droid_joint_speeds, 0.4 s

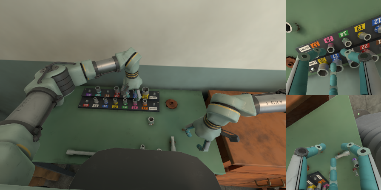R joints 88 51 -113 138 -137 89 121, 324 -216 97, 0 0 -100, -55 84 0, 46, tips 0 -31 146, 27 15 146, -27 16 146. L joints 74 19 -84 79 -139 107 125, 553 83 88, 0 1 -100, -16 99 1, 44, tips 0 30 146, 26 -15 147, -26 -15 146. Torso joints 474. Base. Camera 104 4 644, 63 4 -77, 6 -100 0

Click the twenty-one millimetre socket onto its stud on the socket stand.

[0.00, 0.00, 0.00, 0.00, 0.00, 0.00, 0.00, 0.67, 0.000, 0.000, 0.000, 0.000, 0.000, 0.000, 0.000, 0.000, 0.000, -0.06, -0.17, -0.15, 0.51, -0.11, 0.03, 0.09, 0.67, 0.000, 0.002, -0.001, 0.002, -0.001, 0.000, 0.000, 0.000, 0.000, 0.000, 0.000, 0.000, 0.000]
